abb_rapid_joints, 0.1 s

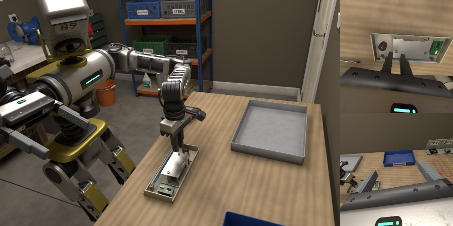R joints 83 120 -43 143 -88 53 27, 342 -359 345, 91 2 -41, 9 -99 14, 110. L joints 80 9 -78 87 -100 100 66, 427 -24 81, 0 0 -100, -18 -98 0, 20. Torso joints 388. Base. Camera 719 -639 622, -38 77 -51, 91 39 -10
T_ROB_R: MoveAbsJ [82.9,120.1,-43.4,142.9,-88.0,52.8,26.5], vmax, fine, tool0;
T_ROB_R: g_MoveTo 110.0;
T_ROB_L: MoveAbsJ [80.3,8.9,-78.4,87.5,-100.0,99.5,66.5], vmax, fine, tool0;
T_ROB_L: g_MoveTo 20.1;
Set_torso [387.8];
Set_base [0.0,0.0,0.0];

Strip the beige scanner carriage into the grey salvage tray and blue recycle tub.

T_ROB_R: MoveAbsJ [82.9,120.2,-43.5,142.9,-87.9,52.8,26.5], vmax, fine, tool0;
T_ROB_L: MoveAbsJ [78.2,9.2,-80.0,87.5,-102.0,97.3,66.2], vmax, fine, tool0;
